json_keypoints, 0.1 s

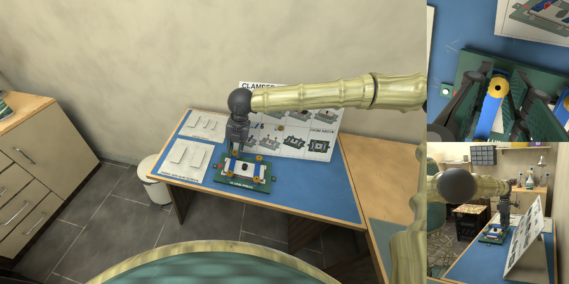R 622 -89 69, 0 0 -100, -28 -96 0, 22. Base. Head 0 46. Camera 131 0 621, 70 0 -72, 0 -100 0
{"arm": {"points": [621.5, -88.6, 189.2, 627.8, -68.6, 69.2, 615.9, -109.2, 69.3]}, "base": [0.0, 0.0, 0.000], "head": [0.000, 0.798]}

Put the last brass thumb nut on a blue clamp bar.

{"arm": {"points": [621.4, -89.1, 189.2, 632.2, -77.2, 69.2, 609.9, -101.4, 69.3]}, "base": [-0.1, 0.0, 0.000]}
